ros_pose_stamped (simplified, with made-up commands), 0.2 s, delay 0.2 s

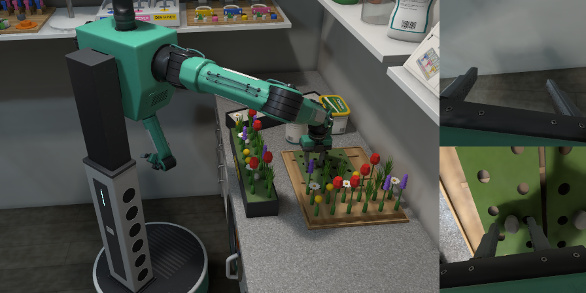R 370 -635 954, 0 0 -100, 68 -73 0, 46. L 330 286 587, 24 86 -44, 59 -49 -64, 110. Base. Camera -894 -1175 1939, 65 52 -56, 62 -79 -2
right_pose: {position: {x: 0.3703, y: -0.6346, z: 0.9541}, orientation: {x: 0.930, y: 0.368, z: 0.001, w: 0.002}}
right_gripper: {position: 0.0460}
left_pose: {position: {x: 0.3300, y: 0.2860, z: 0.5865}, orientation: {x: -0.822, y: -0.213, z: -0.262, w: 0.458}}
left_gripper: {position: 0.1100}
base: {forward: 0.0000, left: 0.0000, turn_left: 0.000}

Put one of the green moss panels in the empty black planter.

right_pose: {position: {x: 0.3705, y: -0.6337, z: 0.9450}, orientation: {x: 0.930, y: 0.368, z: 0.002, w: 0.002}}
left_pose: {position: {x: 0.3298, y: 0.2860, z: 0.5866}, orientation: {x: -0.822, y: -0.213, z: -0.262, w: 0.458}}
base: {forward: -0.0002, left: -0.0001, turn_left: -0.001}
